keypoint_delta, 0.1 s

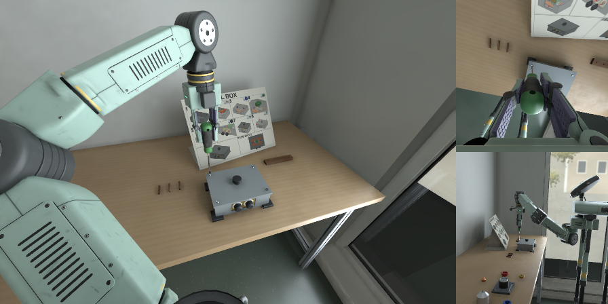R -66 251 415, 0 100 0, 87 0 49, 30. Base. Head -16 37. Camera 492, 0 61 79, 100 0 0

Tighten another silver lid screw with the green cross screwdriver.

R499509501527500515473500485 B500500500 E500500
